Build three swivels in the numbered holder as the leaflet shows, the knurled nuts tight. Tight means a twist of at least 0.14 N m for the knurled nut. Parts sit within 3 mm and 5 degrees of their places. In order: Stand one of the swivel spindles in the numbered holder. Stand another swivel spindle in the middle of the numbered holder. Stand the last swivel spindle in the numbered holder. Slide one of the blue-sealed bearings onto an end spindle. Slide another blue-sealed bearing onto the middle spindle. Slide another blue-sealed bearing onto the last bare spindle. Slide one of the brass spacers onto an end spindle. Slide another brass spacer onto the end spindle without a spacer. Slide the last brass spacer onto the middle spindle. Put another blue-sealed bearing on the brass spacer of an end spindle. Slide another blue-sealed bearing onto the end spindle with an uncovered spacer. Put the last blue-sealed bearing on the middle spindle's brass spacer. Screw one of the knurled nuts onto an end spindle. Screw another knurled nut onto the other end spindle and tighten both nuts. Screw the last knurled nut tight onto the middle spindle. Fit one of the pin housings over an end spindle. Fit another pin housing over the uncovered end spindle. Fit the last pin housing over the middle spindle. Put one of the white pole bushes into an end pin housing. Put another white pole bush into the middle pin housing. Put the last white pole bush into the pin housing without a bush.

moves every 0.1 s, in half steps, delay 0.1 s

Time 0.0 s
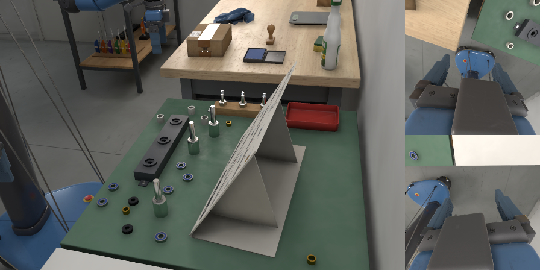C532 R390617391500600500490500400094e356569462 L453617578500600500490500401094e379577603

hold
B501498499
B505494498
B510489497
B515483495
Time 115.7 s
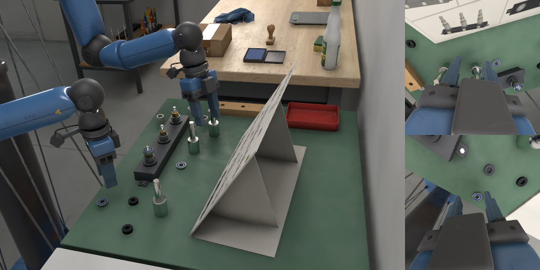C532 R426652442500600501547500412049e347598432 L490640484515598485429500429050e413599530

R489514487 L426550455513474519500
R496504496 L431546467509478516500
L451538480507484512500
L472528491504488508500
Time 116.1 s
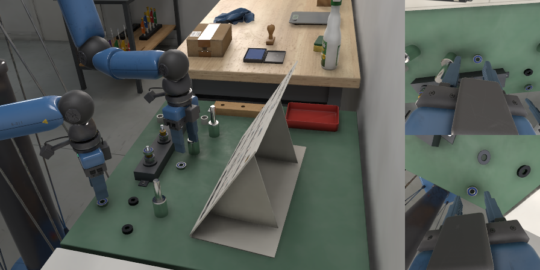C532 R422656438500600500545500411049e342597433 L474651473504600498444500417050e412599527

L490514496502494504500
hold
L500500500
hold
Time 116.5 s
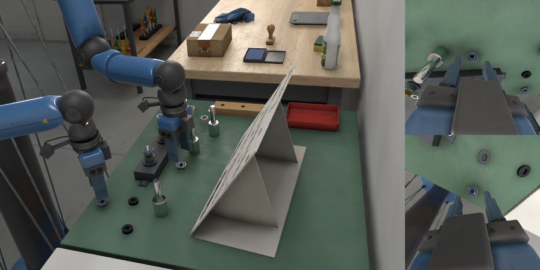C532 R422655438500600500545500411049e342597433 L471655472501600500449501414050e412599526

L498502500
L498512500
L500526502
L500538502
L500542500498500502460
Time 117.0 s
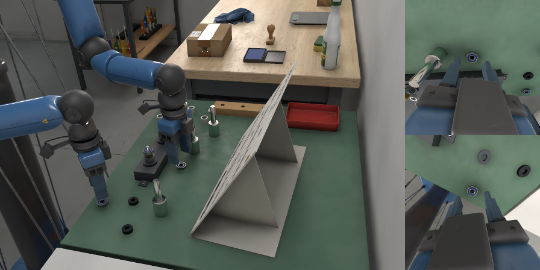C532 R422655438500600500545500411049e342597433 L471659472500600500449500414050e412599526

L500532500498500502460
L500520500500500500460
R500500500 L500508500500500498460
L500502500500500500473
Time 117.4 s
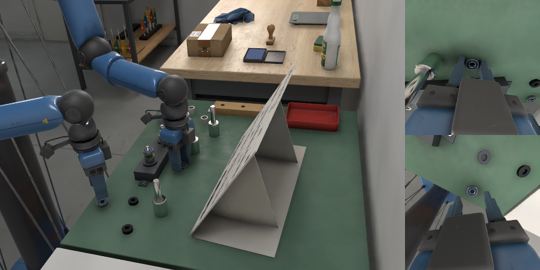C532 R422655438500600500545500411049e342597433 L471666472499600500449499414027e412599526

L500500500500500500500
hold
hold
hold
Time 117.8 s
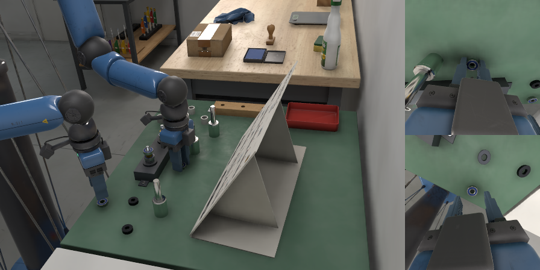C532 R422656438500600500545500411049e343597433 L471666472500600500449500414026e412599526

hold
L500482502
L500462506
L497446522500498500500
L494436540500496500500
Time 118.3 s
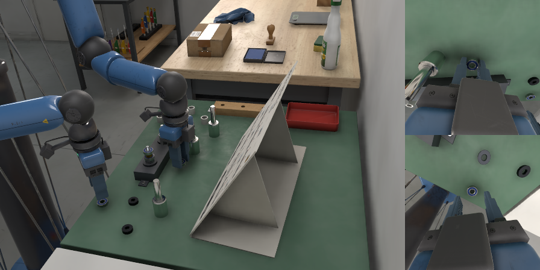C532 R423656438500600500545500411049e343597433 L471663472500600500449500414026e411599526

L493438564500496500500
L490446584502496500500
L490460596502494502500
L489472602502494502500
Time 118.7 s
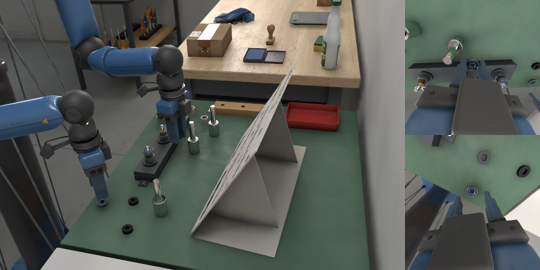C532 R422656438500600500545500411049e343597433 L469649486500600499451499413026e405601533

L487480604502496500500
L487484604502496500500
L490488596502496500500
L490494582502496500500
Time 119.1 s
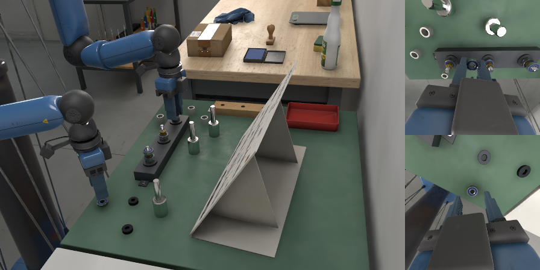C532 R423656438500600500545500411049e343597433 L467644508500600499454499411026e395601540

L493502560
L496508538502498500500
L499506518
L500502506
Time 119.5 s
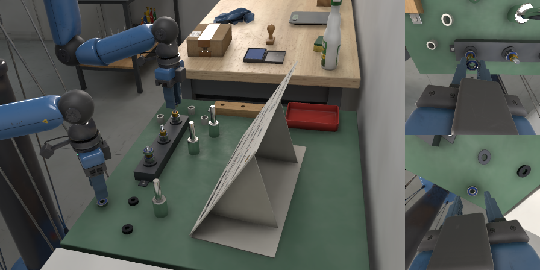C532 R422655438500600500545500411049e343597433 L465643521500600499456499410026e390601541

hold
hold
L500502500
L500506500
L500508500
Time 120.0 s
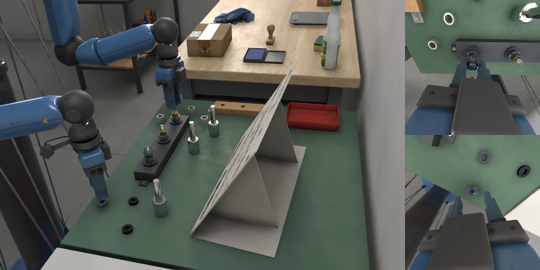C532 R422655438500600500545500411049e343597433 L465644522500600500457500410026e389601541

L500508500
L500508500
L500508500
L500508500
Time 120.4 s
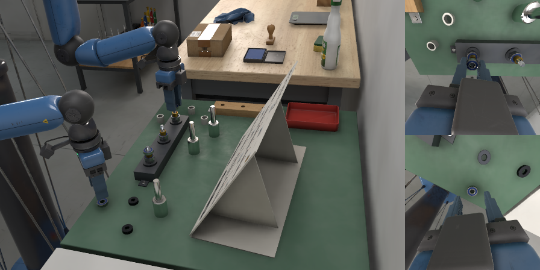C532 R422655438500600500545500411049e343597433 L465646522500600500457500410026e389601541

L500510500
L500510500
L500508500
L500508500500500500510
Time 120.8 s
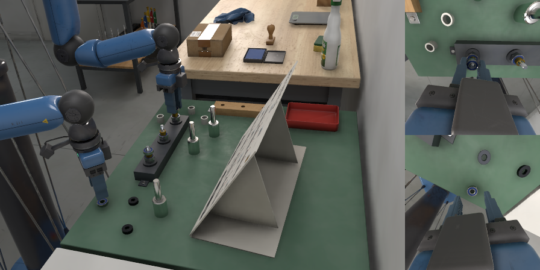C532 R422655438500600500545500411049e343597433 L465648522500600500457500410026e389601541

L500508500
L500506500
hold
hold
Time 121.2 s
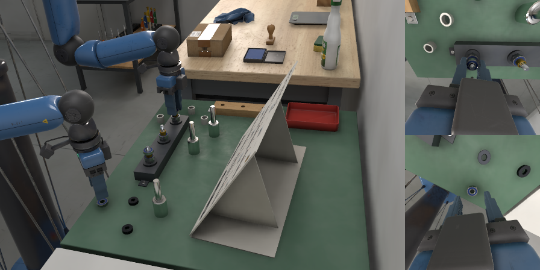C532 R422655438500600500545500411049e343597433 L465650522500600500457500410026e389601541

hold
hold
hold
L500486500500500500511
L504472502500498500500
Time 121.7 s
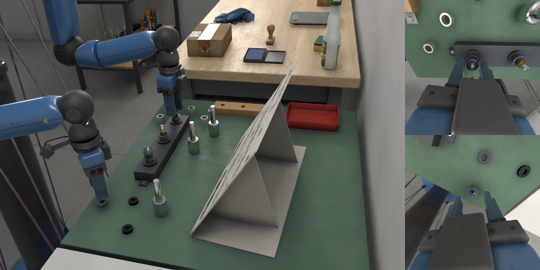C532 R422656438500600500545500411049e343597433 L465650522499600500457500410043e389601541

L520474505500490500500
L538484510500482500500
L561494513500476500500
L579500518500470500500
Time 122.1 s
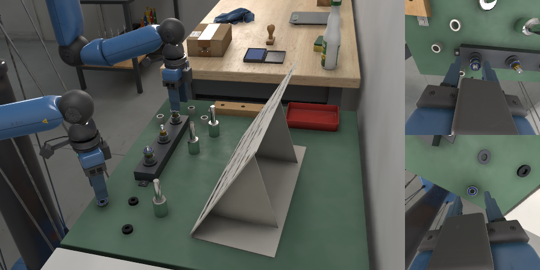C532 R422655438500600500545500411049e343597433 L471645524500600500466500406047e393601540

L585506520500466500500
R500502500 L587510520500466500500
R500512500 L587512518500466498500
R500526500 L587512514500466498500
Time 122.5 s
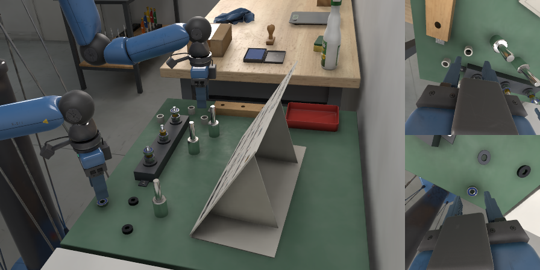C532 R423656438500600500545500411049e343597433 L490647528499600500490499400047e410600538

R500538500502502500500 L586512508500466500500
R498542500502502500460 L588512502500466500500
R500532500500500500460 L589512490500466498500
R500520500500500500460 L585512478500466498500
